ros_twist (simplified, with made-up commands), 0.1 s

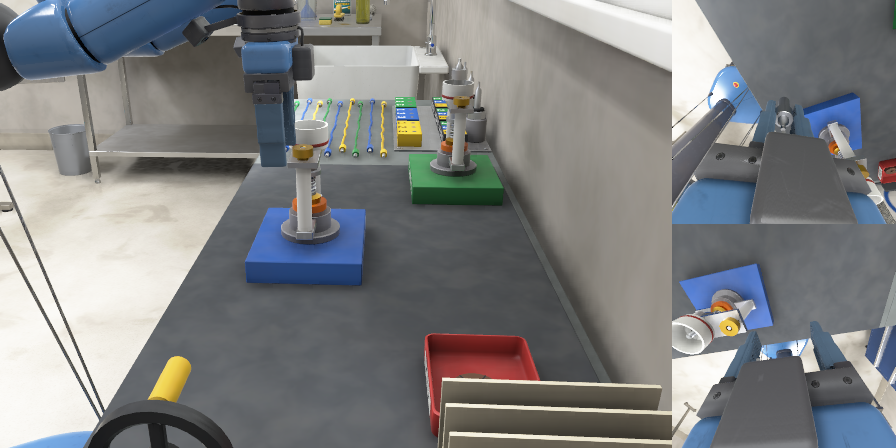R 590 -143 1071, 3 1 -100, -1 -100 -1, 72. L 536 204 1017, 0 0 -100, 83 -55 0, 25. Base. Camera 705 -886 1288, -6 92 -39, 100 6 -1

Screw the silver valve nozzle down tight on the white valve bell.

right_twist: {linear: {x: -0.032, y: -0.219, z: -0.034}, angular: {x: 0.00, y: 0.00, z: 0.00}}
right_gripper: {position: 0.072}
left_twist: {linear: {x: 0.079, y: -0.199, z: 0.135}, angular: {x: -0.04, y: -0.17, z: 1.48}}
left_gripper: {position: 0.016}
cmd_vel: {linear: {x: 0.000, y: 0.000}, angular: {z: 0.00}}
